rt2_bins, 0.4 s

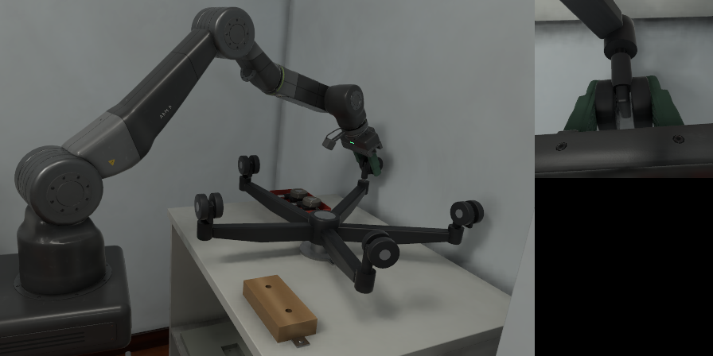R 831 195 140, 53 10 -84, -16 99 1, 43. Base. Camera 129 -817 451, 35 89 -29, 94 -35 7

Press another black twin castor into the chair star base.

0 128 128 120 128 128 128 178 128 128 128
